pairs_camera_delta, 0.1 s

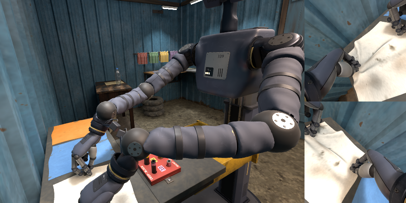R -225 248 572, 8 96 25, -78 22 -59, 0, tips 12 47 123, 24 47 125, 6 60 125, -10 40 66, -21 39 59. L -132 291 415, 3 94 34, 93 -15 33, 0, tips 14 -45 124, 25 -52 126, 5 -55 123, -10 -41 58, -21 -41 52. Base. Camera 1207, -5 -95 -29

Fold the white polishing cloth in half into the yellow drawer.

R: position x=+0 y=+2 z=+0 rotation rx=+0.1 ry=+0.0 rz=-0.1 thumb thumb_x=+3 thumb_y=-1 thumb_z=+1 index index_x=+0 index_y=+0 index_z=+0 middle middle_x=+0 middle_y=-4 middle_z=+1 ring ring_x=+0 ring_y=+0 ring_z=+0 little little_x=+0 little_y=+0 little_z=+0 | L: position x=+1 y=+3 z=-1 rotation rx=-0.1 ry=+0.0 rz=-0.2 thumb thumb_x=+6 thumb_y=-32 thumb_z=-19 index index_x=-7 index_y=+20 index_z=-10 middle middle_x=+0 middle_y=+12 middle_z=-6 ring ring_x=-1 ring_y=-1 ring_z=-1 little little_x=+0 little_y=-1 little_z=-1 | base forward=+0 left=+0 turn_left=+0.0
